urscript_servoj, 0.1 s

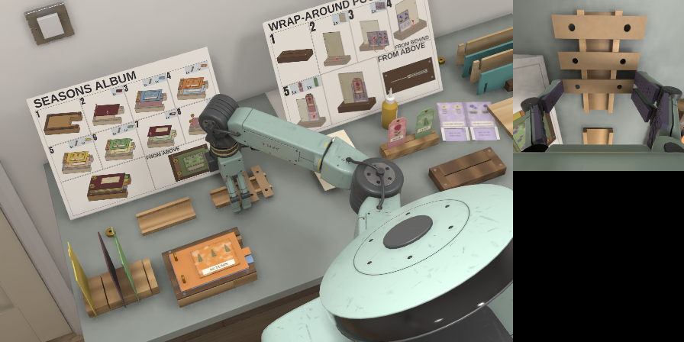R joints 36 88 -83 77 -93 96 133, 833 25 20, 0 0 -100, -100 4 0, 100. Torso joints 616. Base. Camera -224 288 1337, 62 -19 -76, -39 -92 -9
servoj([0.6224, 1.5405, -1.4495, 1.3397, -1.6315, 1.6840, 2.3272])
rq_move(43)
set_torso([0.616])
set_base([0.000, 0.000, 0.0000])

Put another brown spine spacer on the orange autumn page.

servoj([0.6231, 1.5450, -1.4462, 1.3423, -1.6275, 1.6884, 2.3293])
rq_move(63)
